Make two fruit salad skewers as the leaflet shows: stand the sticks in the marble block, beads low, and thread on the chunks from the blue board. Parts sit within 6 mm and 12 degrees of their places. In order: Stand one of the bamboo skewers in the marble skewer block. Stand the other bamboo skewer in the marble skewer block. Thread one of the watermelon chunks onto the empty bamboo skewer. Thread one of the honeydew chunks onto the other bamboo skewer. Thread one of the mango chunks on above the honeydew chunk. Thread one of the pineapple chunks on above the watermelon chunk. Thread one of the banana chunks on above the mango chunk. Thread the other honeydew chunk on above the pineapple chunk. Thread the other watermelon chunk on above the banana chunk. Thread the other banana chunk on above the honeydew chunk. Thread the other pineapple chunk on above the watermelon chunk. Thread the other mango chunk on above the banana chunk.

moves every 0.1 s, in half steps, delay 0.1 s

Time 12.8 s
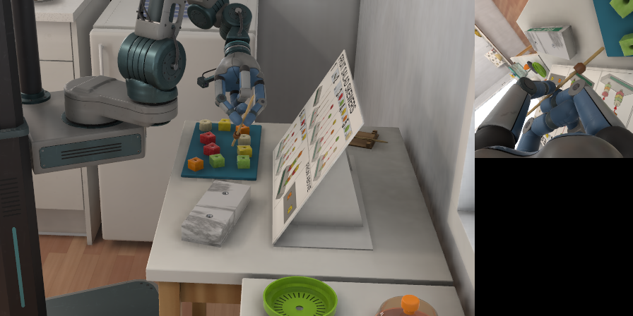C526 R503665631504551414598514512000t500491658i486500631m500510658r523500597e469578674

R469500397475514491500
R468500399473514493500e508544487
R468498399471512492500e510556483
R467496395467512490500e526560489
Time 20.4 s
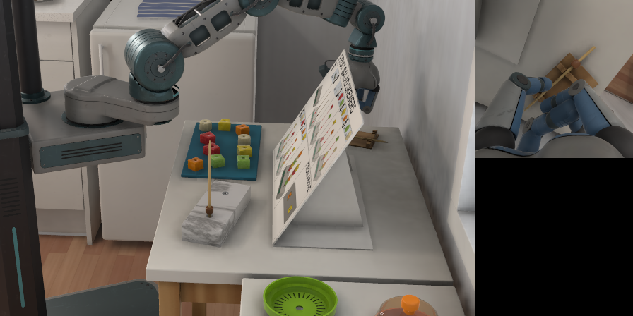C526 R574690693494600495537507592016t500483657i486500631m500518658r523500597e512606677

R500502498502500498500
hold
hold
hold
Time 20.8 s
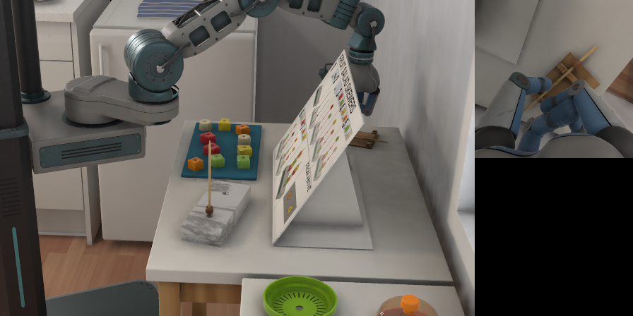C526 R575691693495600495537506593016t500483657i486500631m500518658r523500597e512605676

hold
R498500500
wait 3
R500506500
R500514500
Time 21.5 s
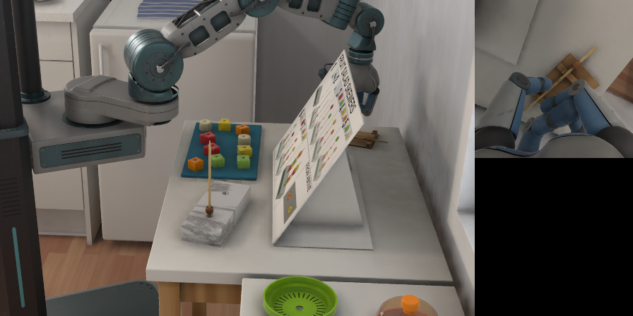C526 R574691693495600496537506593016t500483657i486500631m500518658r523500597e511605676

R500522500
R500526500
R500522500
R500514500
